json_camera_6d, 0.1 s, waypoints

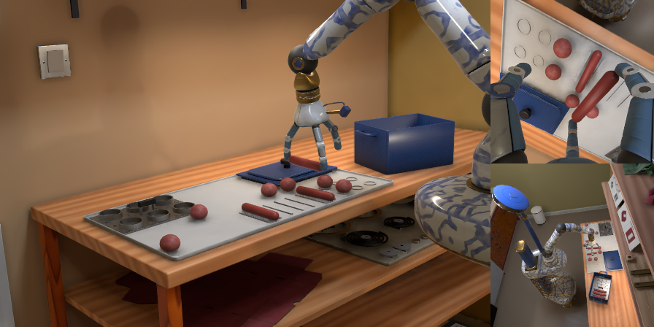R 184 -22 1657, 17 92 36, -78 35 -52, 139, tips 0 -76 147, 67 40 146, -68 40 146. Base. Camera 505, -4 -97 -25
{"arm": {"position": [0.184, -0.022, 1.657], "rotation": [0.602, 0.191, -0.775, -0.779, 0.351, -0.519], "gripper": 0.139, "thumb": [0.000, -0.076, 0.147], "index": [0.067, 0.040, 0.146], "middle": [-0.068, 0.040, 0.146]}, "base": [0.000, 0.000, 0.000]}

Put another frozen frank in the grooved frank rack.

{"arm": {"position": [0.203, -0.037, 1.675], "rotation": [0.653, 0.160, -0.740, -0.737, 0.359, -0.572], "gripper": 0.124, "thumb": [0.000, -0.076, 0.147], "index": [0.064, 0.039, 0.146], "middle": [-0.064, 0.040, 0.147]}, "base": [0.000, -0.001, 0.000]}
